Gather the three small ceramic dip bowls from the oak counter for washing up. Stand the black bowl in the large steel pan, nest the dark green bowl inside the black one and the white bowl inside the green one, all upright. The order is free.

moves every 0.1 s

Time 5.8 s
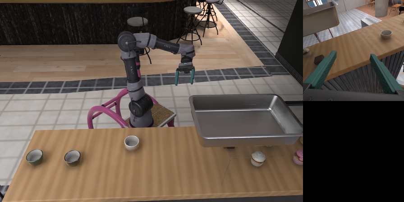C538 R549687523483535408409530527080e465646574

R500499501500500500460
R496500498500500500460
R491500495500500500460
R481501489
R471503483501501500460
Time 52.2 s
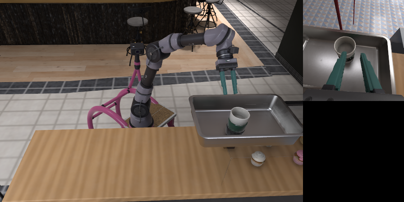C538 R584642443510569428401504489032e510644542

R495489539500500500540
R495491529501500500540
R497495519501500500540
R499497510500500500540
R498498504500500500540
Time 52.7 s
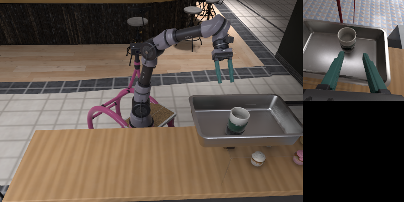C538 R582638456511569428401504489059e503642545

R499499502500500500521
hold
hold
R500499501
hold
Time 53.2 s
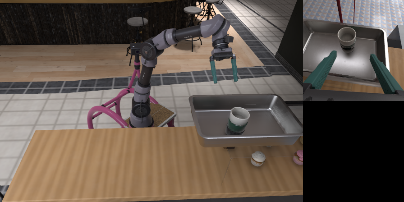C538 R582638456511569428401504489080e503642545

hold
hold
hold
hold
hold
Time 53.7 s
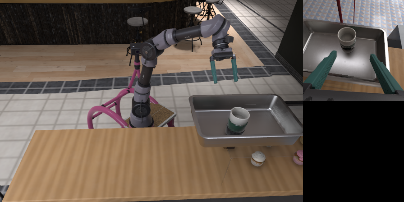C538 R582638456511569428401504489080e503642545

hold
hold
hold
hold
hold
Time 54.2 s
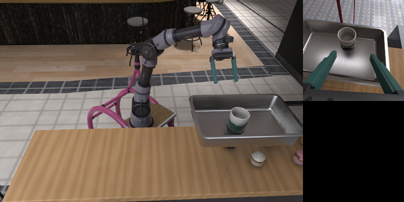C538 R582638456511569428401504489080e503642545

done
